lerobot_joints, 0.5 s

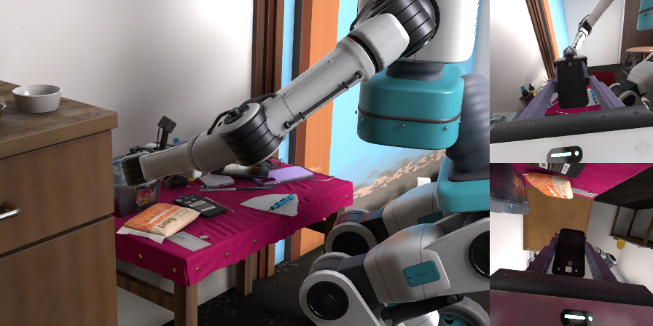R joints 34 46 -74 93 -7 31 50, 437 -8 156, 26 96 -8, -97 26 -1, 67. L joints 50 31 -75 58 -26 76 -113, 446 29 166, -26 -96 -10, -97 26 0, 84. Torso joints 89. Base. Camera -95 1618 706, 27 -91 -32, -96 -29 2
{"right_j1.pos": 34.1, "right_j2.pos": 46.3, "right_j3.pos": -73.9, "right_j4.pos": 92.7, "right_j5.pos": -7.3, "right_j6.pos": 31.1, "right_j7.pos": 50.2, "right_grip.pos": 52, "left_j1.pos": 49.5, "left_j2.pos": 31.3, "left_j3.pos": -74.5, "left_j4.pos": 57.8, "left_j5.pos": -26.4, "left_j6.pos": 76.5, "left_j7.pos": -113.1, "left_grip.pos": 66, "t1.pos": 88.8, "forward.pos": 0.0, "left.pos": 0.0, "turn_left.pos": 0.0}

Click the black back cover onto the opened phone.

{"right_j1.pos": 34.1, "right_j2.pos": 46.3, "right_j3.pos": -73.9, "right_j4.pos": 92.7, "right_j5.pos": -7.3, "right_j6.pos": 31.1, "right_j7.pos": 50.2, "right_grip.pos": 45, "left_j1.pos": 49.4, "left_j2.pos": 31.1, "left_j3.pos": -74.5, "left_j4.pos": 57.9, "left_j5.pos": -26.5, "left_j6.pos": 76.1, "left_j7.pos": -113.1, "left_grip.pos": 34, "t1.pos": 88.8, "forward.pos": 0.0, "left.pos": 0.0, "turn_left.pos": 0.0}
